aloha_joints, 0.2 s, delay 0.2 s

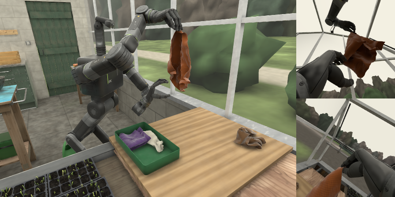R joints 111 14 -56 90 22 -111 59, 551 -99 1384, 65 -17 -74, 69 -28 67, 0, tips 15 39 125, 22 51 126, 4 47 126, -12 47 122, -28 49 109. L joints 45 2 -83 90 -94 -99 86, 470 -33 1054, 95 29 14, 17 -8 -98, 66, tips 15 -6 125, 21 -87 126, 4 -87 125, -13 -88 122, -28 -89 109. Torso joints 282. Base. Camera 752 -989 1379, -37 86 -36, 93 38 -4
[0.792, 0.037, -1.442, 1.569, -1.637, -1.731, 1.502, 0.69, 0.015, -0.006, 0.125, 0.021, -0.087, 0.126, 0.004, -0.087, 0.125, -0.013, -0.088, 0.122, -0.028, -0.089, 0.109, 1.943, 0.248, -0.975, 1.577, 0.376, -1.931, 1.024, 0.00, 0.015, 0.039, 0.125, 0.022, 0.051, 0.126, 0.004, 0.047, 0.126, -0.012, 0.047, 0.122, -0.028, 0.049, 0.109, 0.282, 0.000, 0.000, 0.000]

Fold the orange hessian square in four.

[0.864, -0.044, -1.488, 1.348, -1.789, -1.767, 1.485, 0.69, 0.015, -0.006, 0.125, 0.021, -0.088, 0.126, 0.004, -0.088, 0.125, -0.013, -0.088, 0.122, -0.028, -0.089, 0.109, 2.010, 0.221, -1.031, 1.526, 0.405, -1.963, 1.066, 0.00, 0.017, 0.053, 0.121, 0.021, 0.043, 0.123, 0.005, 0.043, 0.124, -0.012, 0.047, 0.122, -0.028, 0.049, 0.109, 0.282, 0.000, 0.000, 0.000]
